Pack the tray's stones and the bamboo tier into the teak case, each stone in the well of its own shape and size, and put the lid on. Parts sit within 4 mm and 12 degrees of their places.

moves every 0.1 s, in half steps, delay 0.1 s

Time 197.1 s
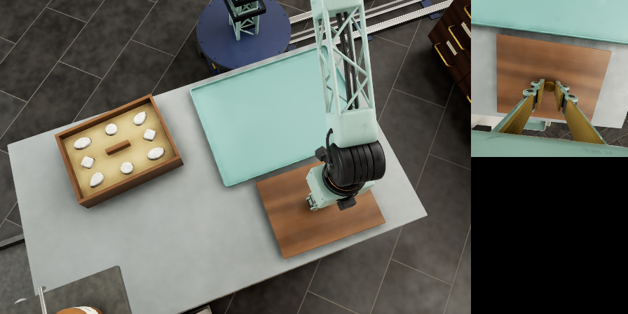C571 R554762308500600500594500533028e533632415

R492416502
R482410504
R461424510
R438446516
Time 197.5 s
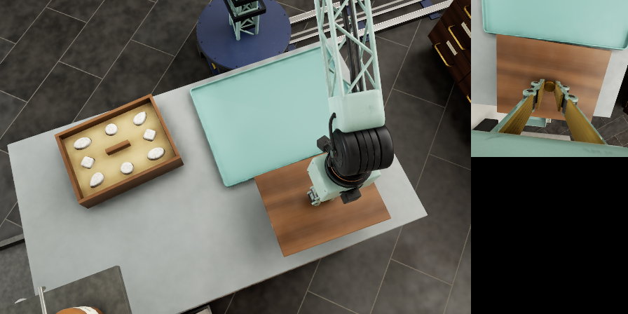C571 R551745309500600499594500533028e532623418

R417470523502498500500
R400484528
R389492528502498500500
R388494531502498502500
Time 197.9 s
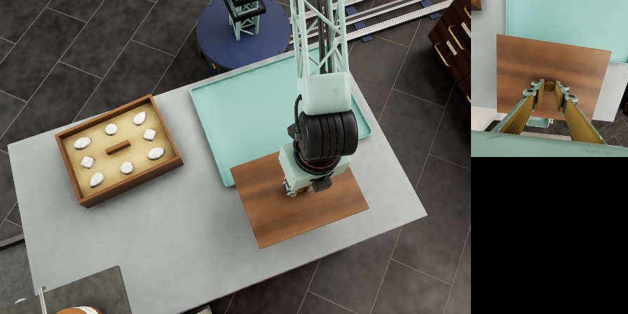C571 R530740314501600499594499535028e518610423

R388494531502496502500
R388496531
R386494531
R388494531500498502500
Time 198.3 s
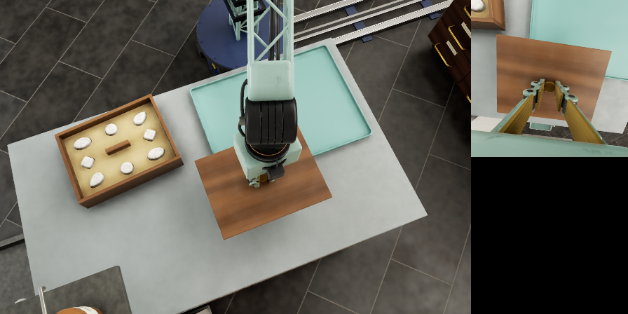C571 R507740321501600499593499537028e505603427

R387494529
R388494531503498504500
R388496531503498504500
R388494531502498502500
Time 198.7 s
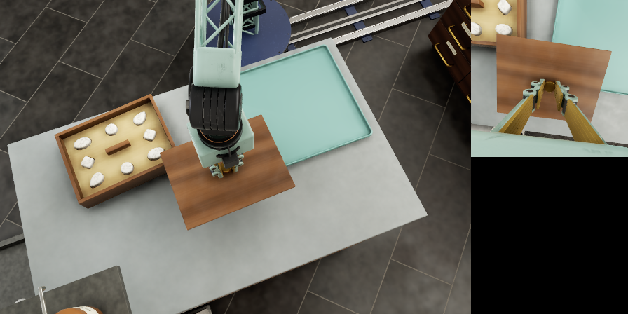C571 R486739326501600500592499538028e495599430

R388494531500498502500
R387496529500498502500
R390496530500498502500
R388496531502498502500
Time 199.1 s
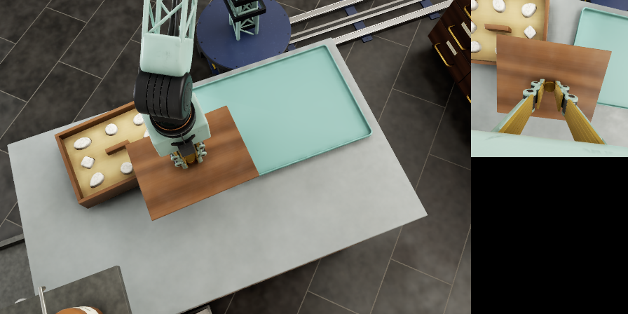C571 R463739332501600499592500540028e482596433

R388494531502498502500
R387494529500498502500
R387496529500498502500
R387496529500498502500
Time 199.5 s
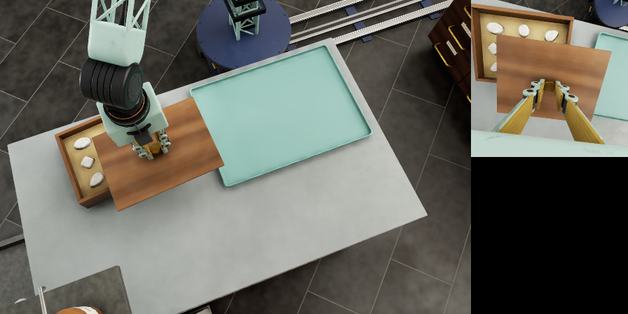C571 R440738338501600500591499542028e469595437

R391498528500498502500
R400498528
R417502525501498504500
R438504516
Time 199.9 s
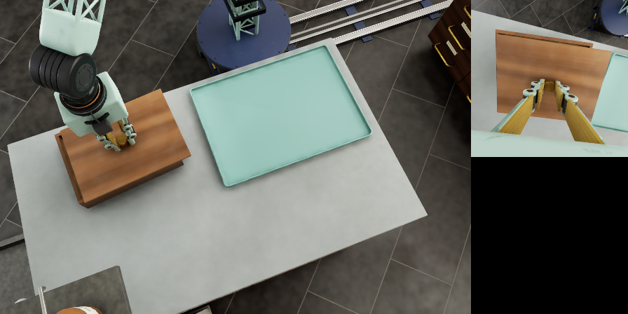C571 R418738344501600500590499543028e456596440

R465504509
R484502503
R496498501
hold
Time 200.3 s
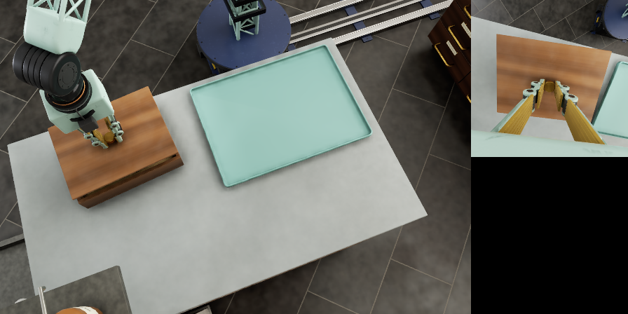C571 R411739346500600500590500544028e451598441

hold
R500498500
hold
R500502500
R500506500
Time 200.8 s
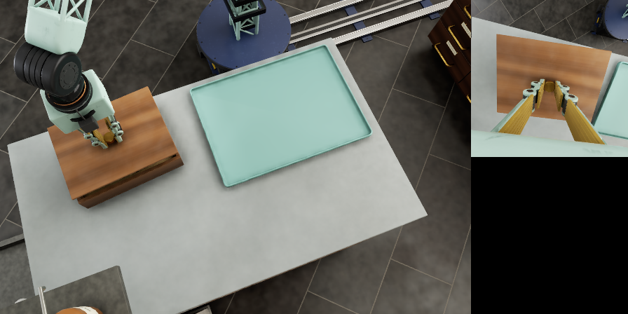C571 R411740346500600500590500544028e451598441

R502514500
R502522500
R502524498
R500520498
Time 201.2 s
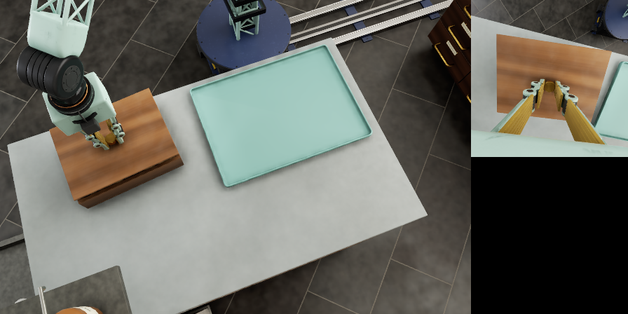C571 R411743346500600501590500544028e451599440

R500514500
R500512500
R500510500
R500508500
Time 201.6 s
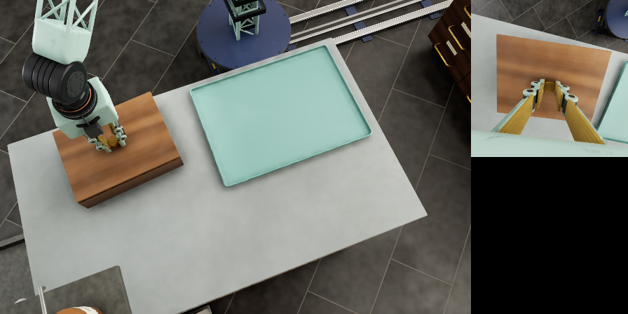C571 R411747346500600500590500544028e451601439

R500504500
R500502500
hold
R500500500498500500500
hold
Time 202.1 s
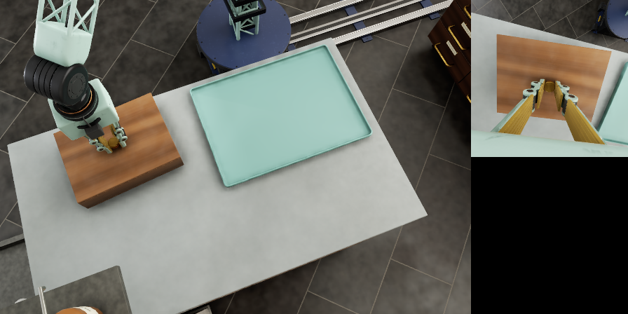C571 R411748346500600500590500544028e450602438

hold
R500504500500500500532
hold
hold
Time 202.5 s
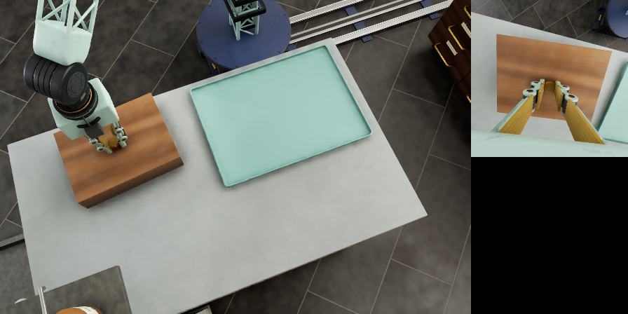C571 R411748346500600500590500544030e450602438

hold
hold
R500500500
hold
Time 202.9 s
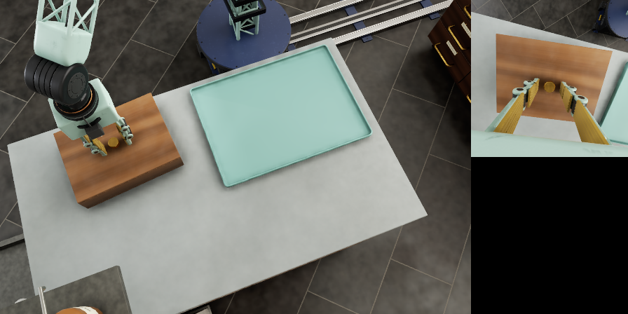C571 R411748346500600500590500544060e450602438

R500496500
R500490500
R500472500
R500454500
R500430500
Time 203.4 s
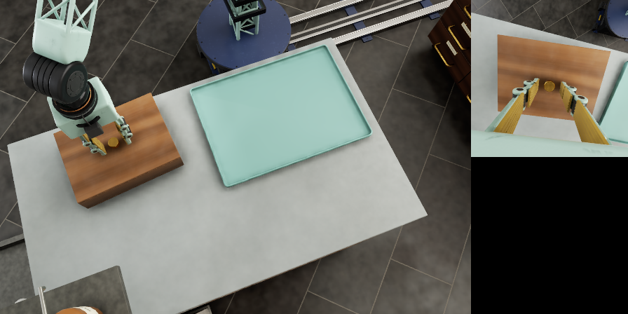C571 R411746346500600500590500544060e451601439

R500414500
R500404500
R500410500
R500426500
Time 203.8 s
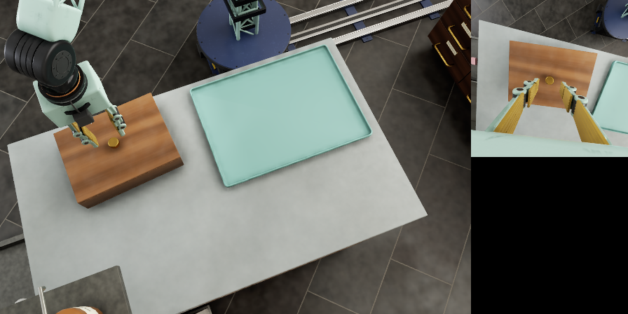C571 R411727346500600499590501544060e453591445

R500442500
R500466500
R500484500
hold
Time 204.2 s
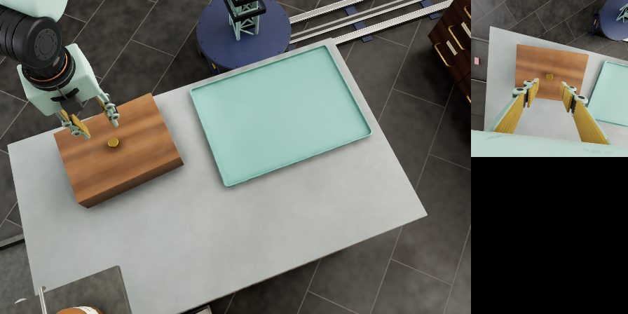C571 R411716346500600499590500544060e454588447

R500498500
hold
hold
hold
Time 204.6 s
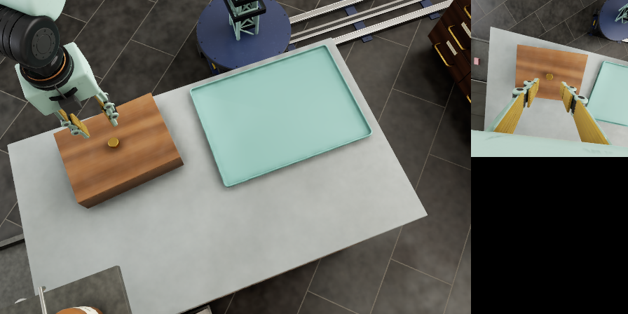C571 R411716346500600500590500544060e454588447

hold
hold
hold
hold
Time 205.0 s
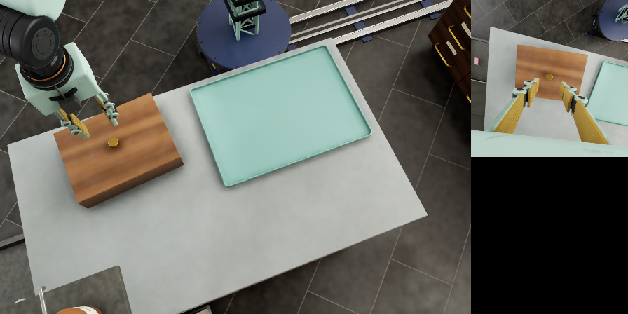C571 R411716346500600500590500544060e454589447

hold
hold
hold
hold
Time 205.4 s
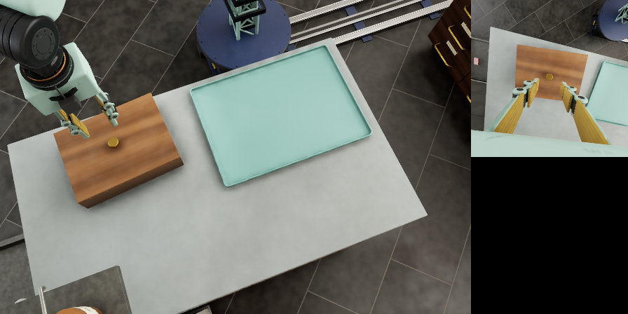C571 R411716346500600500590500544060e454589447

done
